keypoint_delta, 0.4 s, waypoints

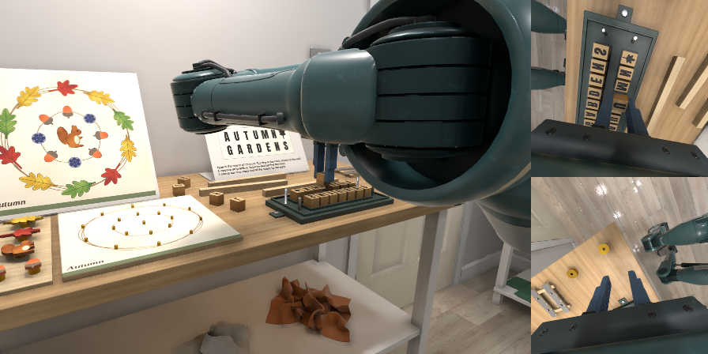R 381 142 776, 1 100 1, 23 1 -97, 32. L 128 174 714, 0 100 -1, -53 1 85, 23. Base. Camera 234, 0 25 97, 100 -2 0

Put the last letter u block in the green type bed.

R500500500500500500500500500 L494516502529501479504499517 B500500500
